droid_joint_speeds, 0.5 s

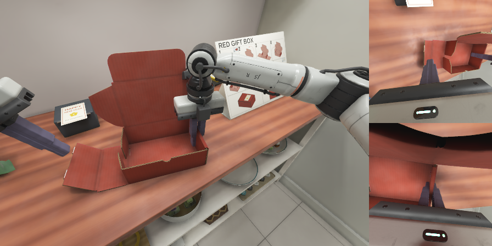R joints 90 36 -82 97 -89 98 -119, 474 -156 25, 0 0 -100, 0 -100 0, 9. L joints 125 55 -116 102 -56 71 -127, 464 195 109, 7 -39 -92, 21 -89 40, 0. Torso joints 254. Base. Camera 152 -24 393, 74 -21 -64, -28 -96 0

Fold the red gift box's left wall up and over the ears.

[0.00, 0.00, 0.00, 0.00, 0.00, 0.00, 0.00, 0.95, -0.38, 0.06, 0.01, -0.18, -0.01, -0.07, -0.72, 1.00, -0.001, 0.000, 0.000, 0.000]
